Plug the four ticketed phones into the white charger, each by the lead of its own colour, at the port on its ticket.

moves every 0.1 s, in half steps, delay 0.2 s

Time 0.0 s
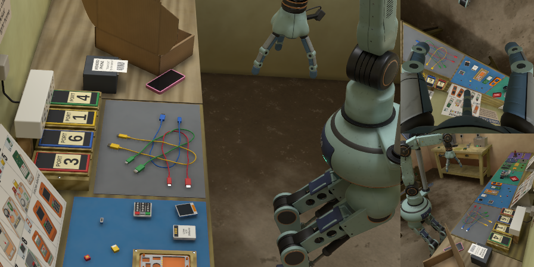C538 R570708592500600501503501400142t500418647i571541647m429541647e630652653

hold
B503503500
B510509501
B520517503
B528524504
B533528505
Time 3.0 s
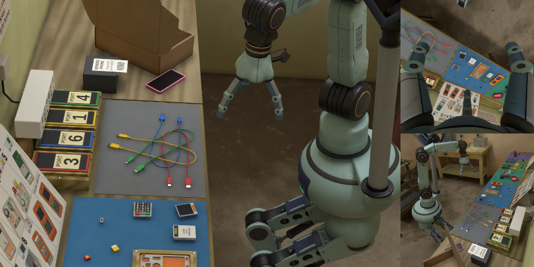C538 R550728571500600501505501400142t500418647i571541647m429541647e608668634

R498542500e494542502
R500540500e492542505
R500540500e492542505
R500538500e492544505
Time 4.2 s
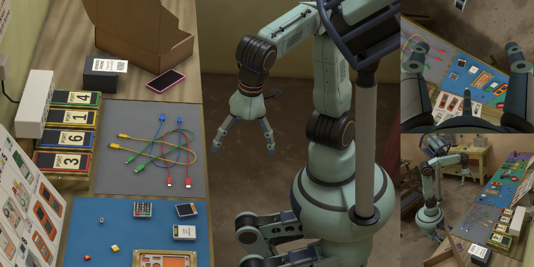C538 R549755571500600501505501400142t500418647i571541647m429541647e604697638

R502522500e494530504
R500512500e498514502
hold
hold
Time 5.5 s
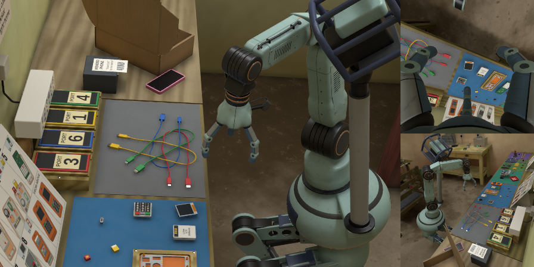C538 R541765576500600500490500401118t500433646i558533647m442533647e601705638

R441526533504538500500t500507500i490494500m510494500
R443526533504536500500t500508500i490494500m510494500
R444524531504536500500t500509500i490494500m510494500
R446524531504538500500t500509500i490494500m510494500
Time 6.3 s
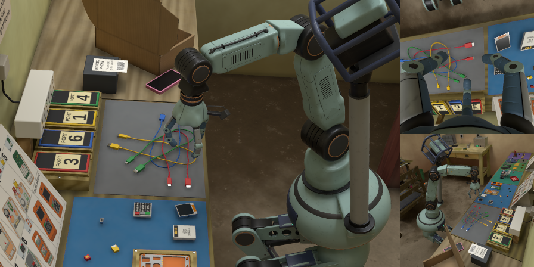C538 R515777591504600504437506422067t500452647i533519647m467519647e589710630

R448524528504536502500t500503500i494496499m506496499
R450524530506536501500t500512496i482489493m518489493
R450524530506538501500t500504499i496498499m504498499
R452524528506536501500t500511498i491495497m509495497
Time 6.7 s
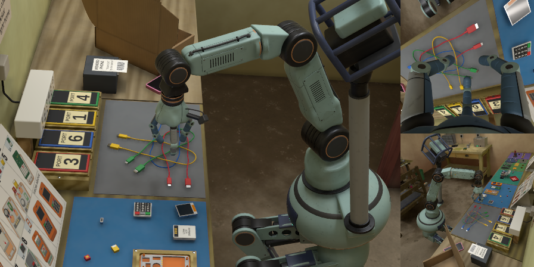C538 R504782598506600507419508443051t500465647i528516646m472516646e580714627

R452526528506536501500t500497502i510506503m490506503
R452526528506536501500
R454528528504536504500i509505503m491505503
R456530526504536504500
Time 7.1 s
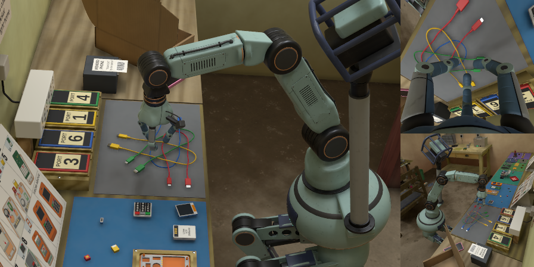C538 R493787604508599509406510468032t500473645i519511644m481511644e571720626

R458532526504536504500
R460536523504534504500
R466538521504530504500
R475534516502520502500
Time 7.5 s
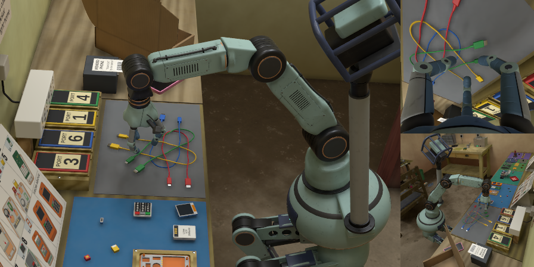C538 R484794610509599511400509496048t500468646i528516647m472516647e562727626

R485526509502510502500
R494514502
hold
hold
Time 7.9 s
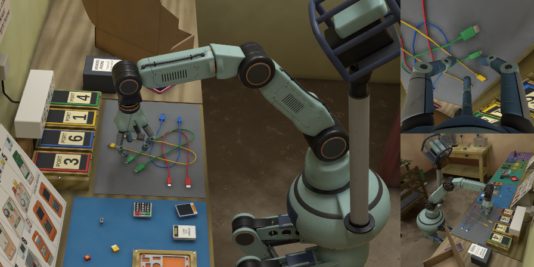C538 R478801614509599511401508513049t500468646i528516647m472516647e557732626

hold
R502504502
R506510505498498500500
R509512507
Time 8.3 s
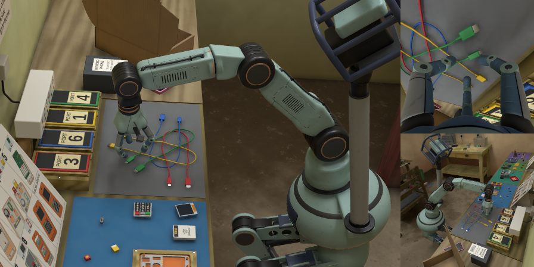C538 R478801614509599512401507513049t500468646i528516647m472516647e557732626

R508510505500498500500
R506506501
R502502502500498500500
hold
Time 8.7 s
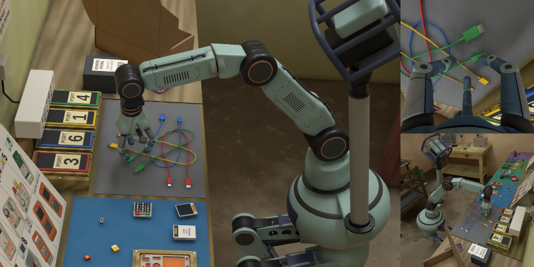C538 R480804615508599511401507511049t500468646i528516647m472516647e558730626

R500500500
hold
R500502500
R500504500
R500504500
R500504500
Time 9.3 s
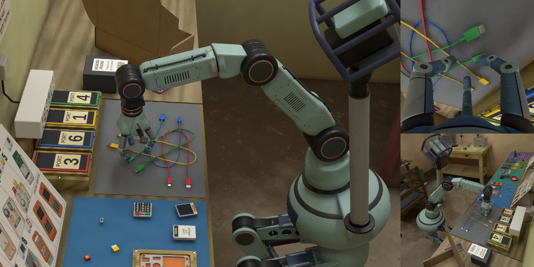C538 R480804615508599511401507510049t500468646i528516647m472516647e558730627

R500506500
R500506500
R500504500
R500504500
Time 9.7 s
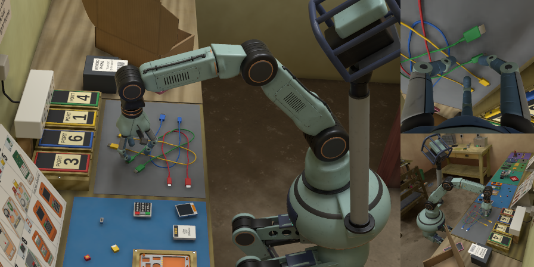C538 R480805615508599511401507510049t500468646i528516647m472516647e558730626

R500500500
hold
Ri501501500
hold
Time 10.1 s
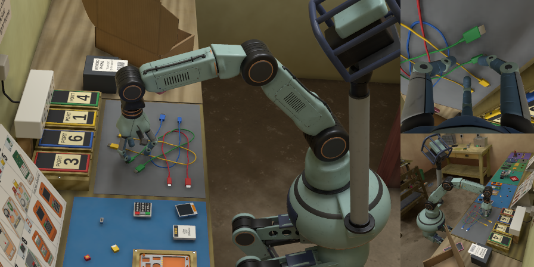C538 R480805615508599511401507510048t500468646i528516646m472516647e558730627

hold
hold
R498496498
R496492496
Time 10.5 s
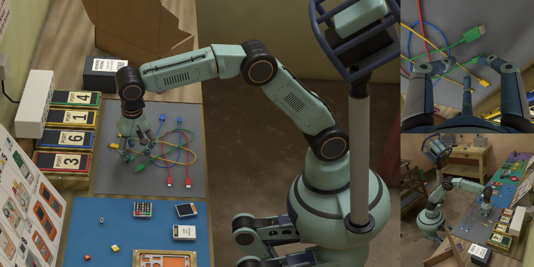C538 R480805615508599511401507510048t500468646i528516646m472516647e558730627

R496496494
R495504492
R496508494
R498508498
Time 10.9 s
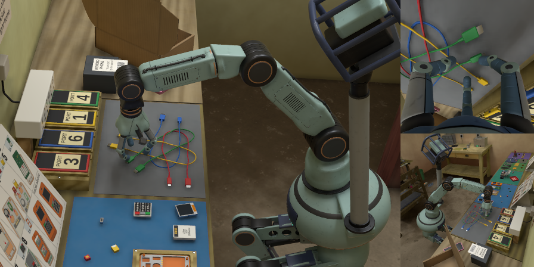C538 R479804614508599511401507510049t500468646i528516646m472516647e558731626

R500506500
R498504498
R498504496
R498506496
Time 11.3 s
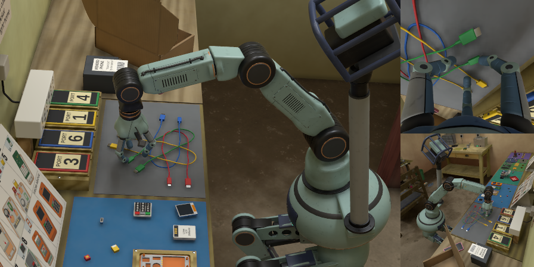C538 R479806614508599511401507510049t500468646i528516646m472516647e557731626

R500506498i500500501
R500506500
R500506500
hold
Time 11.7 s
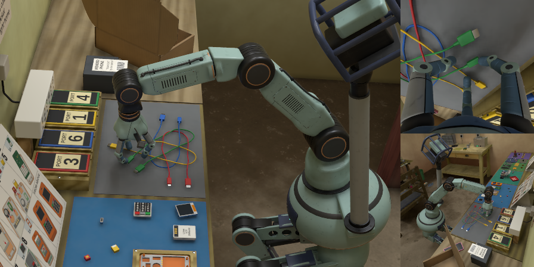C538 R478807613508599511401507510048t500468646i528516646m472516647e557732625

R500506502i501500501
hold
R502506502i501500501
hold
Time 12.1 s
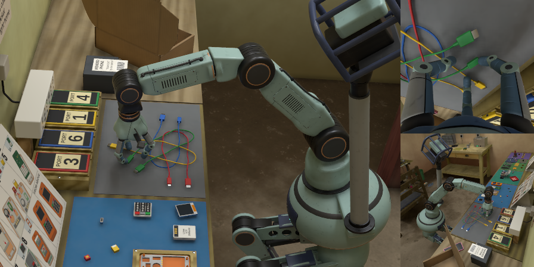C538 R478807613508599511401507510048t500468646i528516646m472516647e557732625

hold
Rt500505500i497497501m505497500
Ri496498500
Rt500505500i496497500m505497500
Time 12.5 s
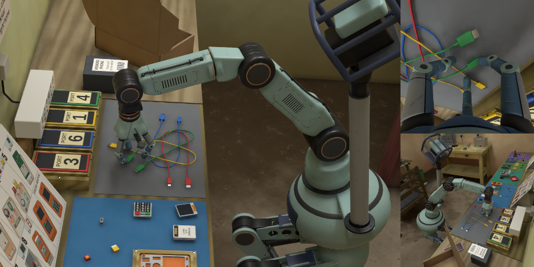C538 R478807613508599511401506510049t500468646i528516646m472516647e557732626

Rt500505500i495497500m505497500
Rt500504500i496497500m505497500
Rt500505500i496497500m505497500
Rt500504500i495497500m505497500
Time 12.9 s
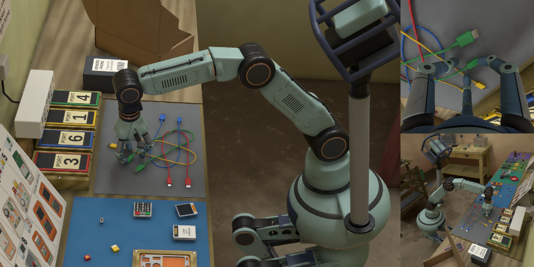C538 R478807613507599511401506510039t500474646i527516647m478513647e557732626

Rt500504500m505497500
Rt500504500i498499500m505497500
Rt500504500i499499499m505497499
Rt500504500m505497499
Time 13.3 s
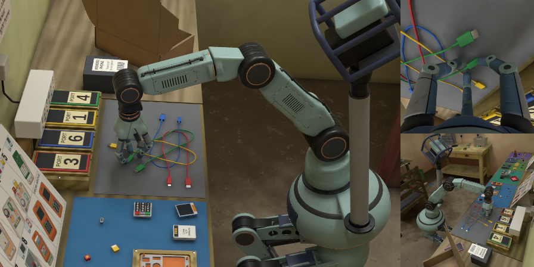C538 R478807613507599511401506510031t500480646i526516647m484509647e557732626

Rt500504500i500499500m505497500
Rt500504500i501500500m504498500
Rt500504500m504498500
Rt500504500i501500501m505497500
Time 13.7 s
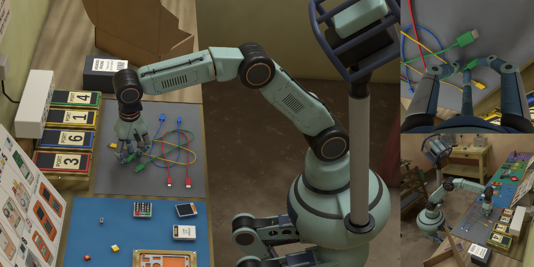C538 R478807613508599511401506510023t500485646i527516646m489506647e557732626

Rt500505500i501501501
Rt500502499i498499500m503498498
Rt500503498i497498500m503498497
Rm504497497
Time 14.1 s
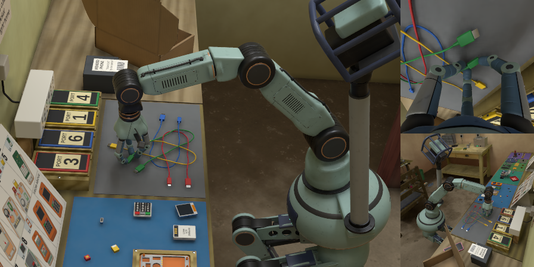C538 R478807613508599511401507510020t500488647i528517646m492505648e557732626

Rt500503499
hold
hold
R500504500t500506498i493496499m508495496
R500502500t500509496i489493497m512493493
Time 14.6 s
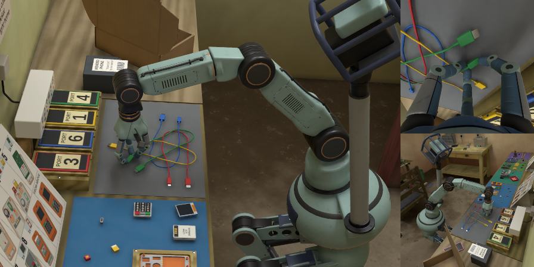C538 R478807613508599511401507510019t500489647i528516646m492505647e557732626

R500500502t500510495i488493496m513492492
R502498502
hold
R500498500t500507497i491495498m510493494
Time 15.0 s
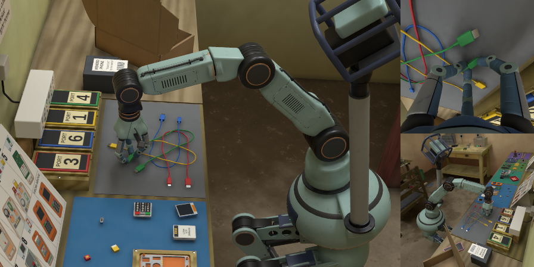C538 R478806613508599511401507510016t500490646i526515646m494505647e557732626

Rt500506497i493496498m508494495
hold
R500500500500502500500
R499494506500504500500
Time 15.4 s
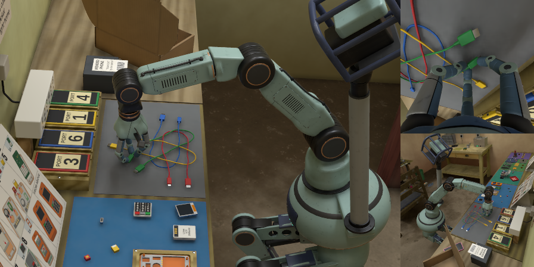C538 R478806613508599511401507510016t500490646i526515646m494505647e557732626

R497486516500508500500
R493476537502518504500
R489472561501530508500
R485474584497540514500
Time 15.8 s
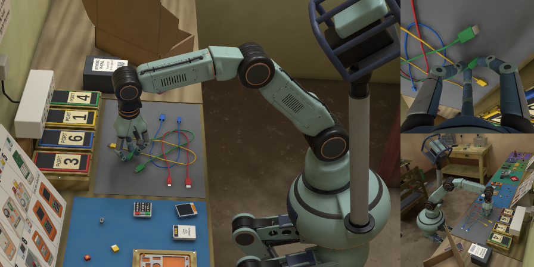C538 R478805615509599511401507514016t500490646i526515646m493505647e557732626

R482480596496544522500
R482488600493544533500t500507497i492495497m510493494
R482492600489544539500t500508496i491495496m511492493
R480496594485540541500i489494496m512492492
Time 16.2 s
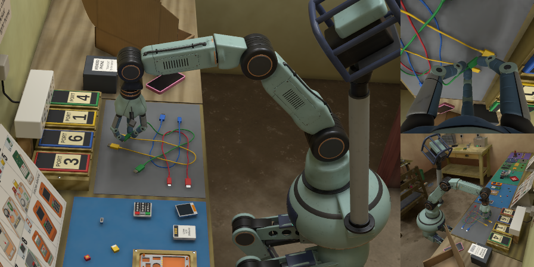C538 R474800631500600508409497540016t500490646i526515646m493505647e560727633

R477502590484536544500t500509496m512492493
R473506587482534546500
R469510581480532544500
R464512569481526538500
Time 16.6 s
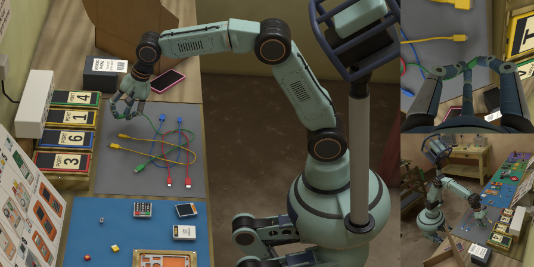C538 R469799652472596502430478568016t500490646i526515646m494505647e571719641

R462512553487518531500
R471510533492510519500
R481508516497504508500
R491504507t500506497i493496498m509494495
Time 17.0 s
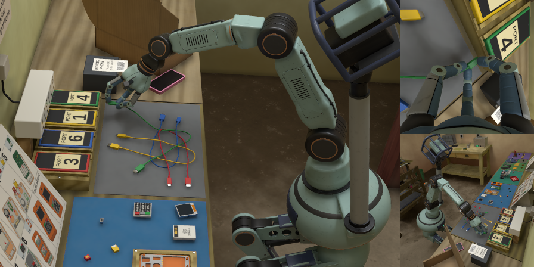C538 R461801667446584497452472583016t500490647i526515646m494505647e573718645

R496500502500500502500
hold
R500500498
hold
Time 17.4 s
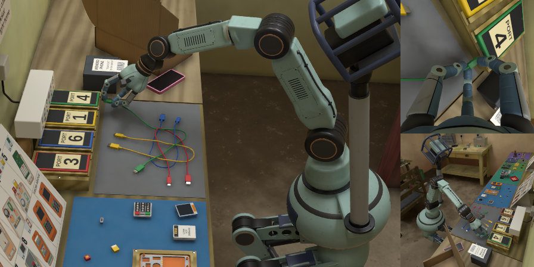C538 R458802669443582497455471585016t500490647i526515646m494505647e571719646

hold
hold
R496500498
R492500497
R492502497
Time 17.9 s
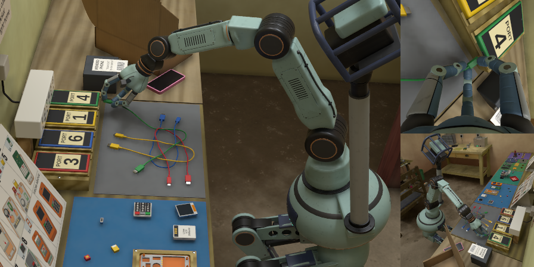C538 R458802669442582497455471584016t500490647i526515646m494505647e571719646

R492502499
R492500499
R494500499
R494500501
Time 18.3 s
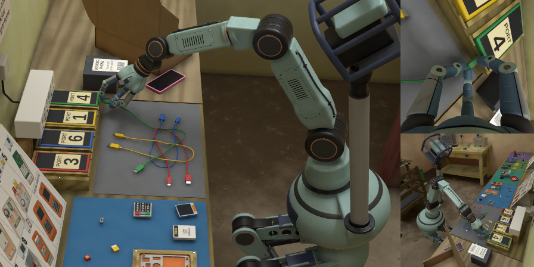C538 R457802669442582497455471584016t500490647i526515646m494505647e570720646

R494500501
R494500501
Rt500507496i492496497m510493494
Rt500509496i491495497m511493493
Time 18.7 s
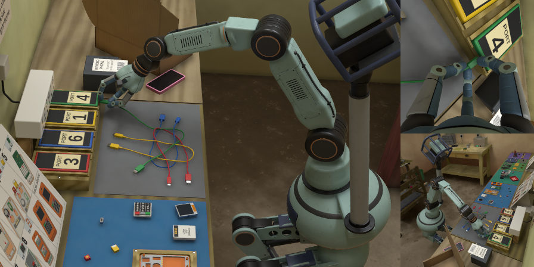C538 R455802669443582497455471584016t500489647i525514646m493505647e569720647

Ri490495496m512493492
Rt500510495m513492492
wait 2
R500500500
hold
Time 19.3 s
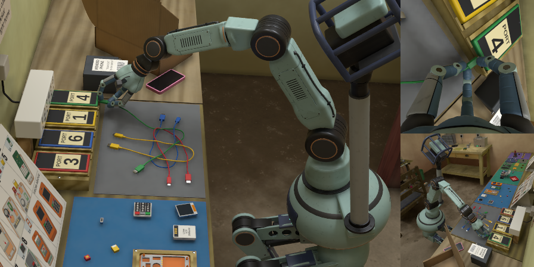C538 R455802669442582497455471584015t500490647i525514646m493504647e569721647

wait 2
R498500500t500509496i490494496m512493493
R498500498t500504498i489494498m506496496
R498500498500500504500t500498499i489494499m498501498
R498500498499500508500t500495500i489494500m494503500
R500500498499500512500i489493499m494504500
R504498500499500514500t500497500i489493498m495504500
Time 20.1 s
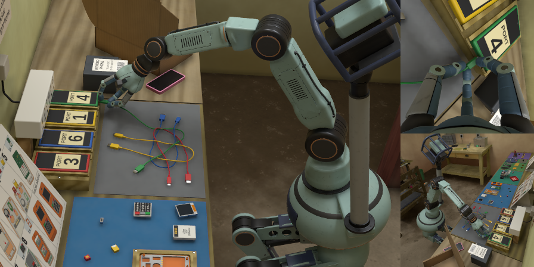C538 R455801669441580497455470584017t500488646i523513648m491504646e569720646

R506498499499500514500i490493497m498502500
R504498500499500514500t500505500i492495499m504498500
R502498502499500510500t500504500m504498500
R502498502501500506500t500505500m504498500
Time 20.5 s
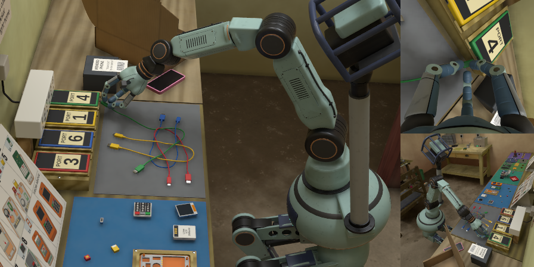C538 R455801668433574497459466585014t500484646i511506646m486508646e572718646

Rt500505500i496498500m504497500
R502500500500500502500t500505500i496498500m504497500
R500500500t500505500m504497500
Rt500505500m505497500
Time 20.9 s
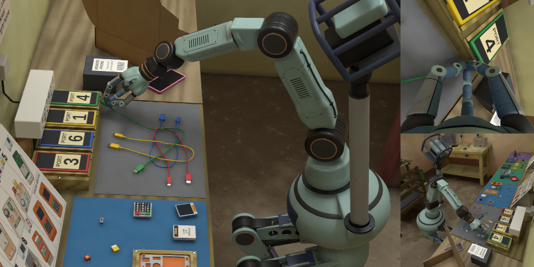C538 R455800668430571497460464585002t500491647i506504647m491505647e573718646

Rt500504498i495497497m505497497
Rt500508496i489493494m510495494
Rt500510495i488493493m512494493
Rt500508496i491494495m509495495
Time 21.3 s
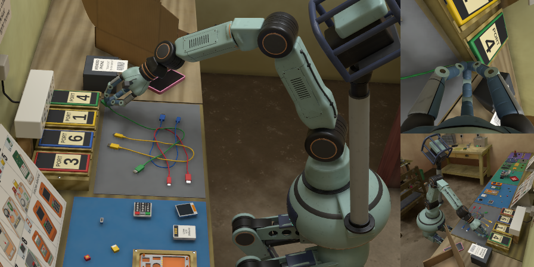C538 R455800669429571497461464585000t500492648i506504647m493504647e573717646

Ri490494494
R498500500t500507497i491494495m508496496
R496498498t500506497i492495496m507496496
R494496499i493495496
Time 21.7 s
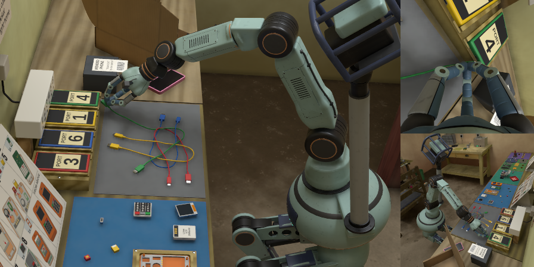C538 R455800668429571497461464585000t500493647i505504647m493504647e573717646

R494496499
R494496501i492495495m508496496
R492498501
R492498499
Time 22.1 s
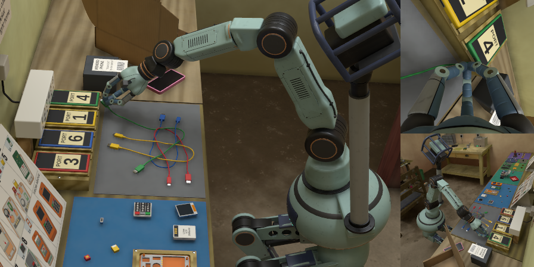C538 R454800668429571497461464585000t500493647i505504648m493504647e573718646

R494498499i492495496m507496496
hold
hold
hold
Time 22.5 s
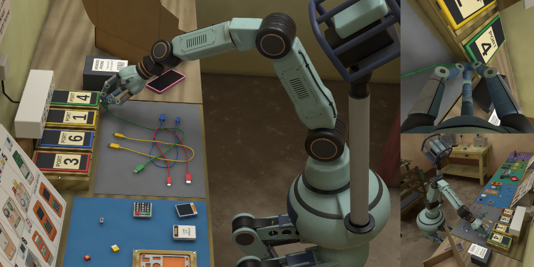C538 R453799668429571497461464585000t500493647i505504648m493504647e572718646

R502498500500500498500t500504498i495496496m505498497
R506494499499500494500t500494499i504501498m497502498
R514490501501500488500t500485499i514507499m488508499
R520488500500500480500t500483500i517509500m485509500
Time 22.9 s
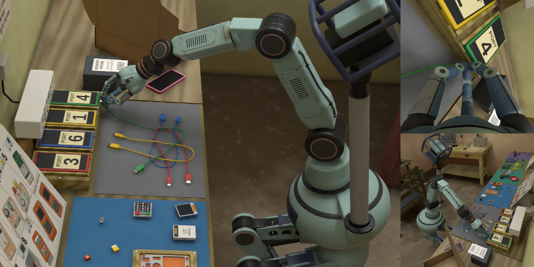C538 R453799668430572497460465585000t500492647i505504648m493504647e572718646

R522490500502500472500t500487500
R522494502501500466500
R522496502501500464500i503502500
R522496502503500464500
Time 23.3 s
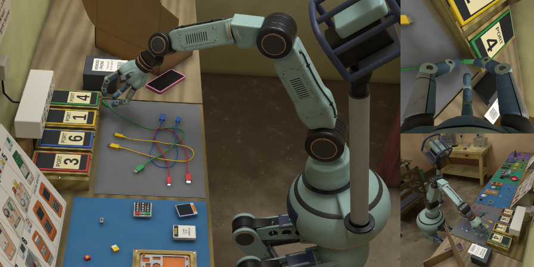C538 R458797668443582497455472584033t500475647i521512647m479512647e573718646

R518498500502500472500
R510500499500500482500
R504500500
hold
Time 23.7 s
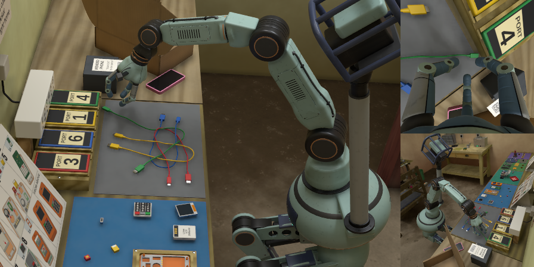C538 R463796669464593498449482584036t500474647i523513647m477513647e568721647

R500498500500500500500
hold
hold
R504494496500500498500
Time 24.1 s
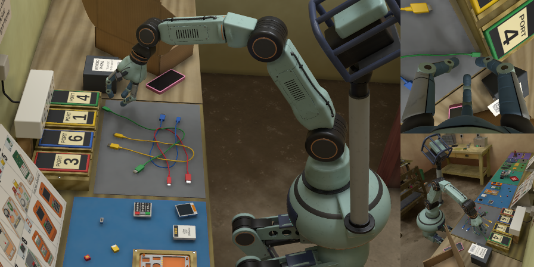C538 R463796669466594498449483584036t500474647i523513647m477513647e567722647

R509488491500502496500t500495500i505503500m495503500
R516480475499506488500t500494500
R516476456496512478500
R511482437495518466500
R503492421494524458500
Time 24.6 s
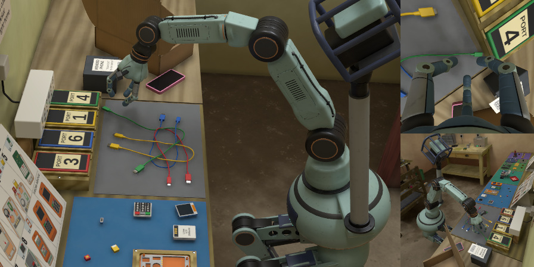C538 R465794666470595499450486585044t500470647i526515647m474515647e567722646

R495510414494528456500
R491528416495528460500
R490540429497524468500
R493542446498516480500
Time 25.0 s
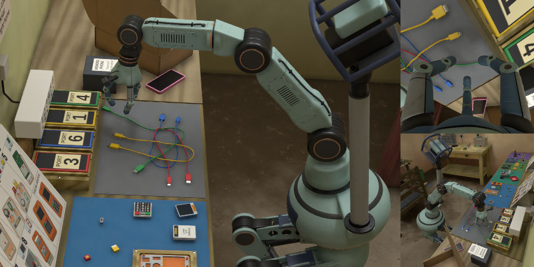C538 R467792650497600498464501593048t500468647i528516647m472516647e555732642

R495536468499510490500
R499522486
R499510494
hold
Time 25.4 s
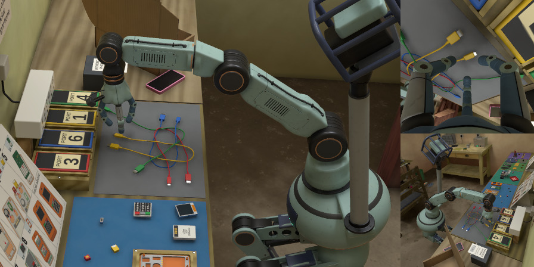C538 R466800638513599496478507597048t500468647i528516647m472516647e544747639

hold
hold
R506506499500502500500
R514514499500504498500
